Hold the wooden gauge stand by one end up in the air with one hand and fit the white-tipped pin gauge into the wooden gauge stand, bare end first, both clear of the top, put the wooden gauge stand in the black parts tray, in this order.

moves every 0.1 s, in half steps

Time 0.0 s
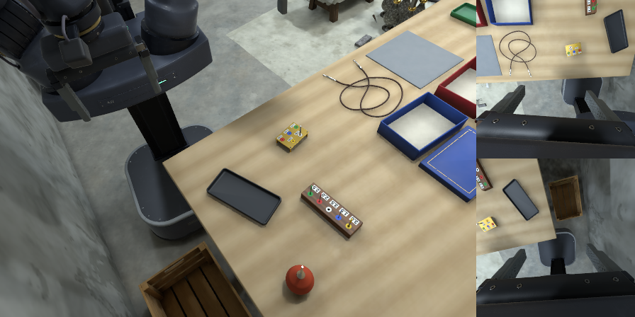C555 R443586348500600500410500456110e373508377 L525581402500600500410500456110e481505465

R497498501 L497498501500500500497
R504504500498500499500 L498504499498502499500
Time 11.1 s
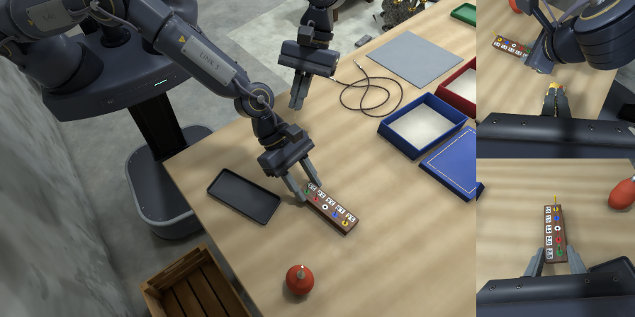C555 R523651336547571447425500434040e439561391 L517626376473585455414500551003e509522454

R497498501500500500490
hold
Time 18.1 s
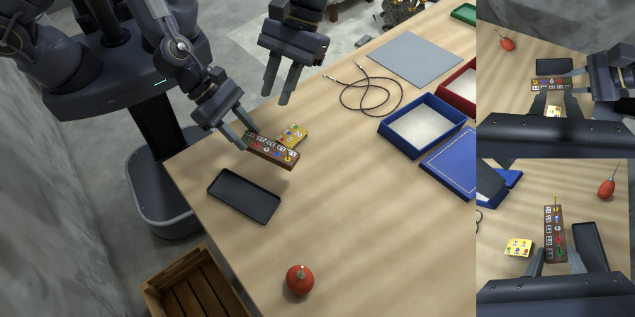C555 R493633360559571460444501417040e429539434 L506604362465585460425500566030e502516450

L499490506
L497496501
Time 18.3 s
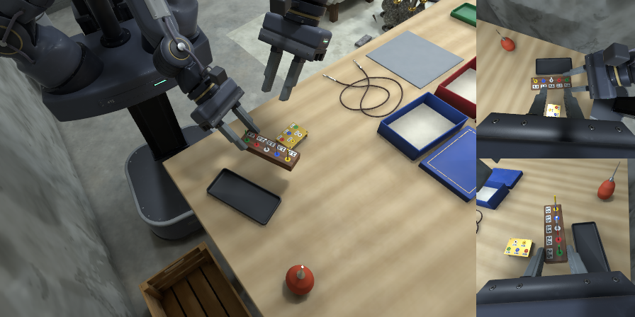C555 R493633360559571460444501417040e429539434 L506603363465585460425500566030e501516451

hold
hold
hold
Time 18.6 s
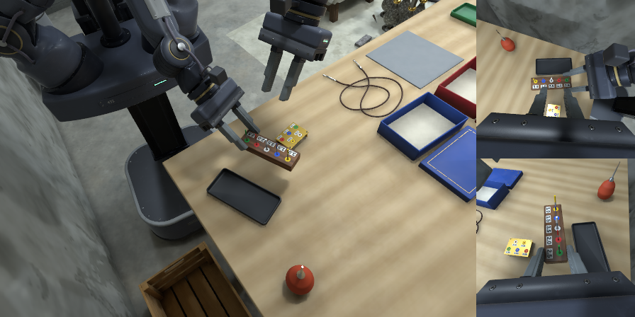C555 R493633360559571460444501417040e429539434 L506602363465585460425500566030e501516451

R490500493
R481502483
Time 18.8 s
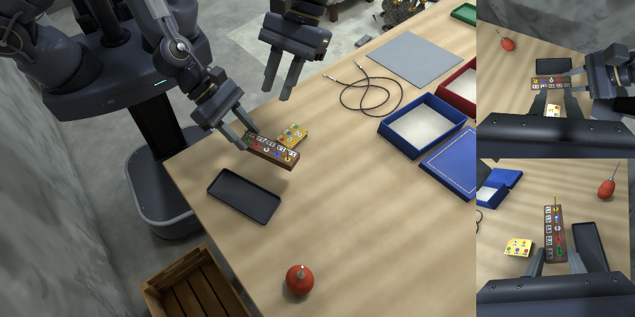C555 R492633360559571460444501417040e430539434 L506602363465585460425500566030e501516451

R467504470499500502500
R459508460e513516486
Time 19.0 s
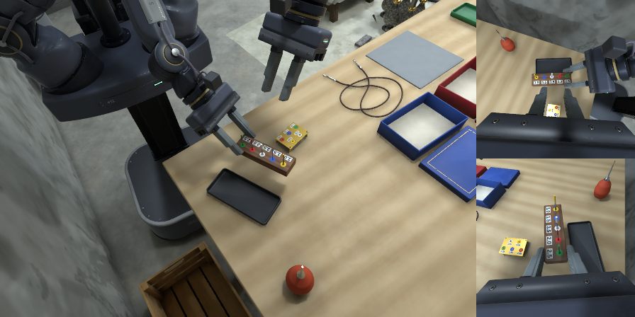C555 R489634356558571460444500417040e430540433 L506603363465585460425500566030e501516451

R453518453e522530485
R451530452e527540479
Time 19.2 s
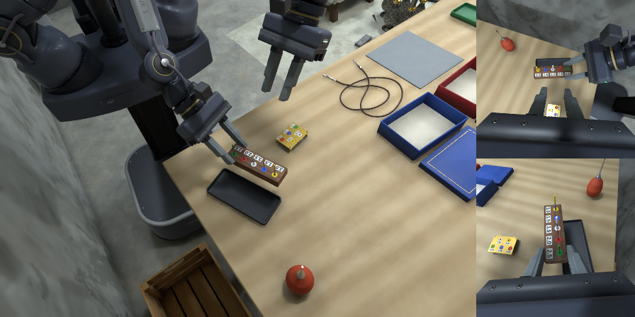C555 R484636351558571460444500417040e432543431 L506602363465585460425500566030e501516451

R459536460e528546477
R469542471e525548483
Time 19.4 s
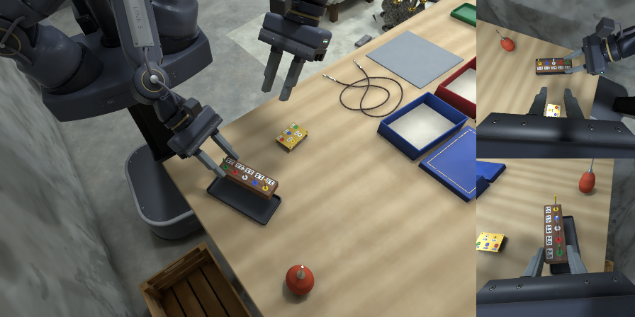C555 R480639347558571460444500417040e435547429 L506603363465585460425500566030e501516451

R481542483e523546488
R488538493e518542493
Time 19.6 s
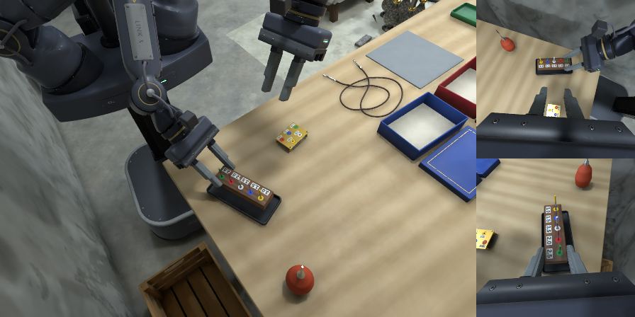C555 R477645344558571460444500417040e438552427 L506602363465585460425500566030e501516451

R495528498e512532499
R496522500
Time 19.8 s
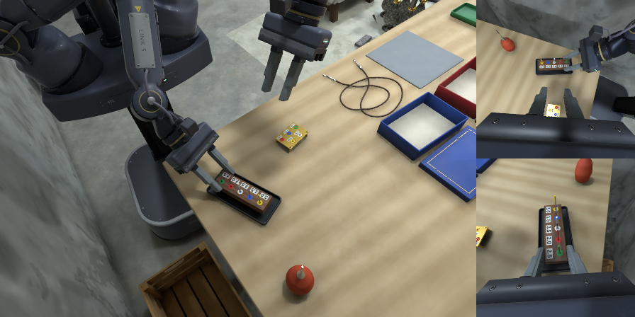C555 R477648344558571460444500417040e439556427 L506603363465585460425500566030e501516451

R497510501
R497504501
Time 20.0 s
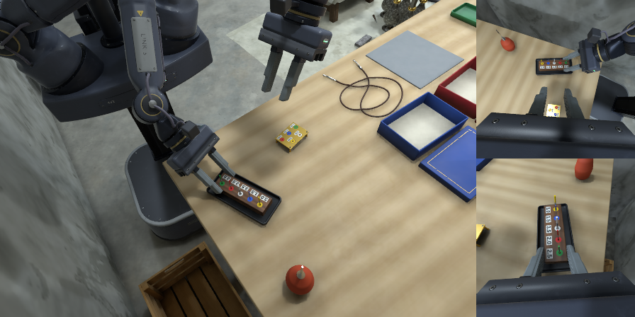C555 R477650344558571460444500417040e440558427 L506603363465585460425500566030e501516451

hold
hold
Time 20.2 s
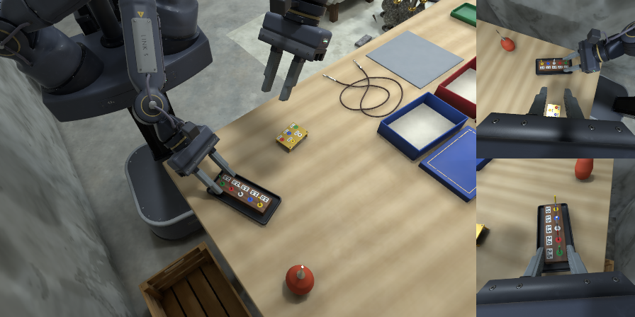C555 R477650344558571460444500417040e440558427 L506602363465585460425500566030e501516451

hold
R497500501499498502510
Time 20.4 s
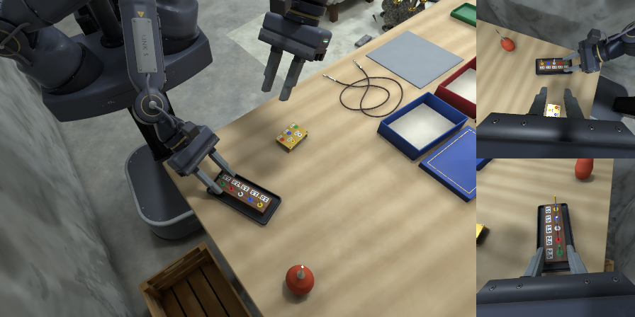C555 R477650344558571460444500417040e440558427 L506602363465585460425500566030e501516451

R497500501499498502505
R497500501500500500500
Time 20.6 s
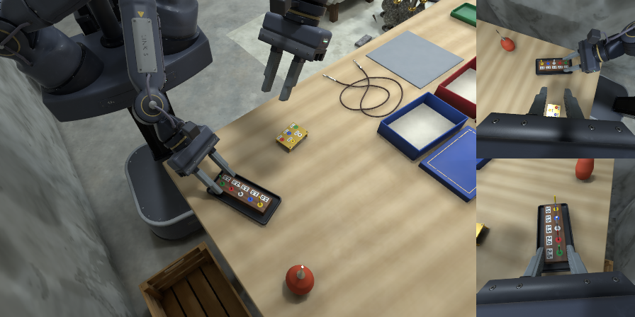C555 R477650344558571460444499417040e440558427 L506602363465585460425500566030e501516451

hold
hold
